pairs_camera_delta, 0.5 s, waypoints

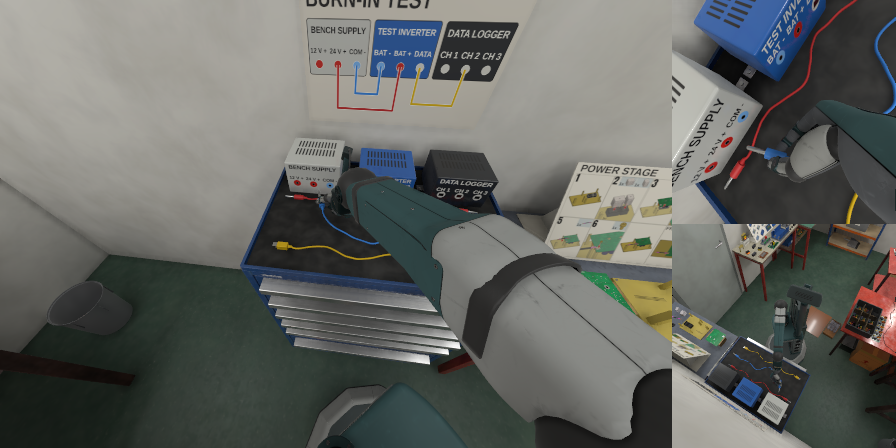R -34 -57 612, -72 -9 69, 63 32 71, 2, tips 15 35 124, 16 60 125, 7 45 63. Base. Head 55 50. Camera 1441, 0 -64 -77

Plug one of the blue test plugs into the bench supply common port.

position x=+13 y=-5 z=+10 rotation rx=-6.9 ry=+4.0 rz=+17.3 grip=-2 thumb thumb_x=+2 thumb_y=+7 thumb_z=-2 index index_x=+1 index_y=-7 index_z=-2 middle middle_x=+0 middle_y=+0 middle_z=+0 | base forward=+0 left=+0 turn_left=+0.0 | head pan=-0.1 tilt=+0.0
